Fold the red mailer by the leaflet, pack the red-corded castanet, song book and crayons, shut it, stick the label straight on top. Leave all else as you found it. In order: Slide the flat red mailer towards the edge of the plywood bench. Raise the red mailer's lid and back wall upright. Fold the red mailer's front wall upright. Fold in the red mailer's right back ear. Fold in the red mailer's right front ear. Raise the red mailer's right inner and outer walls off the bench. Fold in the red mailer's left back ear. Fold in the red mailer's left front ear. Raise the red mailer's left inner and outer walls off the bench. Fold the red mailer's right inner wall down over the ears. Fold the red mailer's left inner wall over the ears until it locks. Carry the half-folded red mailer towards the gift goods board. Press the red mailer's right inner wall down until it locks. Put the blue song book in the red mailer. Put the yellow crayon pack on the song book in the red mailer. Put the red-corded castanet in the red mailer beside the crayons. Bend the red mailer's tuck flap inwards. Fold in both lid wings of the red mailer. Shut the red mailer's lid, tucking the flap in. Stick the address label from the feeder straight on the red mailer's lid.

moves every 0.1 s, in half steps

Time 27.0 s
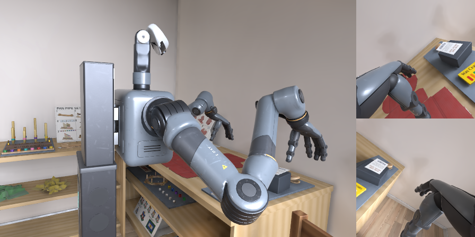C508 R606558445500600499590500543096t517487622i529606624m506607625r482607621e540564378 L557565551500600500410500456096t517513622i529394623m506393625r482393621e467560585

hold
R500496500 L500496500
R500486500e500486500 L500486500e500486500
R500472500e498470501 L500472500e498470501
R498458501e500458500 L500460500e498458501
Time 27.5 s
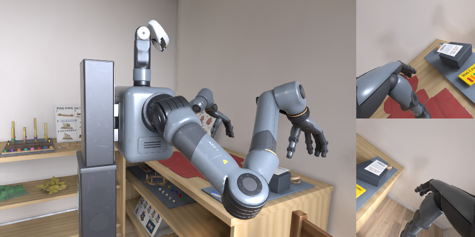C508 R606553445500600499590500543096t517487622i529606624m506607625r482607621e540561378 L557561551500600500410500456096t517513622i529394623m506393625r482393621e467557585

R498450501e504454501 L498450501e502456501
R500446500e507454502 L498446501e506456500
R500452500e502456501 L500452500e504458499
R500458500e500458500 L500458500e500458500
R499460498e498460501 L500460500e500458500
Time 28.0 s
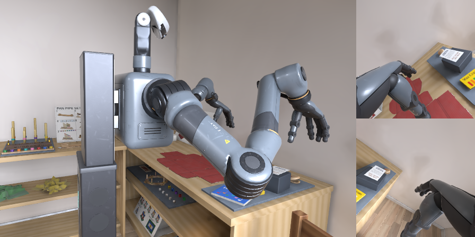C508 R606541445500600499590500543096t517487622i529606624m506607625r482607621e541549379 L557548551500600500410500456096t517513622i529394623m506393625r482393621e467545585

R499460498e498458501 L500460500e500458500
R500458500e500456500 L500456500e500456500
R500456500e500456500 L500456500e500458500
R500458500e500458500 L500458500e500458500
R500458500e500458500 L500460500e500458500
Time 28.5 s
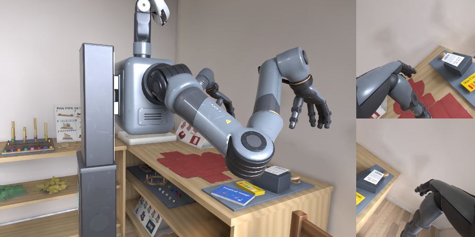C508 R606529445500600499590500543096t517487622i529606624m506607625r482607621e541538379 L557537551500600500410500456096t517513622i529394623m506393625r482393621e467533585

R500462500e498460499 L500462500e498458501
R500468500e493462498 L500468500e496460499
R498482501e493474498 L498482501e494474500
hold
hold
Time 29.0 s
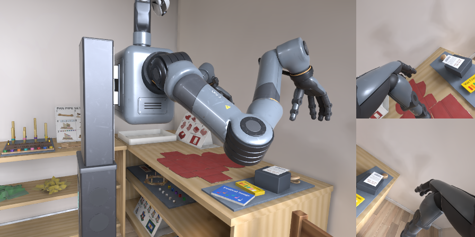C508 R606524445500600499590500543096t517487622i529606623m506607625r482607621e540530378 L557531551500600500410500456096t517513622i529394623m506393625r482393621e466525585

L502498499
hold
hold
B496500500
R500498500 B485500500
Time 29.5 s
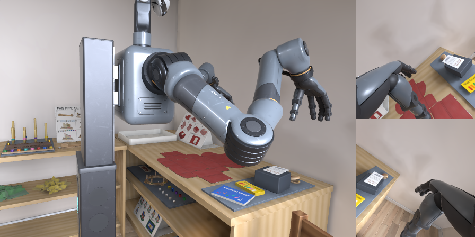C508 R605524445500600499590500543096t517487622i529606623m506607625r482607621e540530378 L557531551500600500410500456096t517513622i529394623m506393625r482393621e466526584

B469500500
B456500500
B451500500
B455500500
B467500500
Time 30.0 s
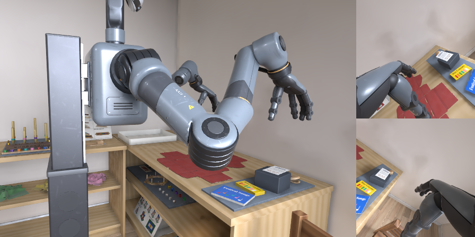C508 R583523434501600500590499543096t517487622i529606623m506607625r482607621e521530369 L534530540501600500410501456096t517513622i529394623m506393625r482393621e447526575

B483500500
B496500498
B501500492
B501500484
B500500475
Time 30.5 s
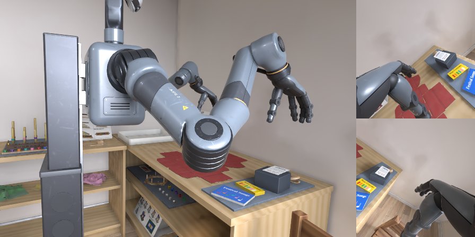C508 R582524430500600499592501540096t517487622i529606623m506607625r482607621e515530365 L537531538500600500409500459096t517513622i529394623m506393625r482393621e446526573

R494496493 L494494493 B500500468
B500500461
R504502499 L504502499 B500500455
R502502499 B500500450
B500500444
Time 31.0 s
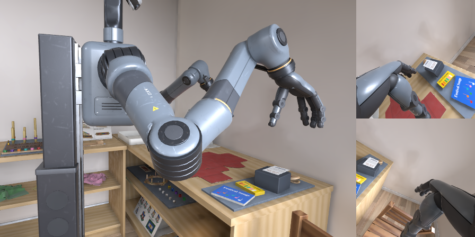C508 R576524406500600499597500525096t517487622i529606623m506607625r482607621e501530354 L549531519500600500403500474096t517513622i529394623m506393625r482393621e464526570

B500500439
B500500433
R499500498 B500500429
L502500499 B500500425
B500500422
